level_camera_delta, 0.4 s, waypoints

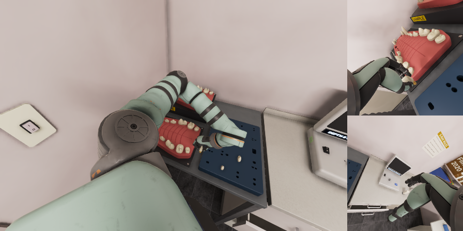R 461 -15 -3, 0 100 0, 85 0 52, 81, tips 13 -10 103, 18 89 104, 3 90 105. L 134 532 320, 1 100 0, 88 -1 -47, 11, tips 13 -27 104, 21 -50 105, 5 -51 105. Base. Head 58 44. Camera 609, 0 69 72, 100 0 0

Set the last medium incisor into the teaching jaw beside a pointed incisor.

R499500501500500500500 L425494565500510501489t501491498i499506499m500504498 B500500500
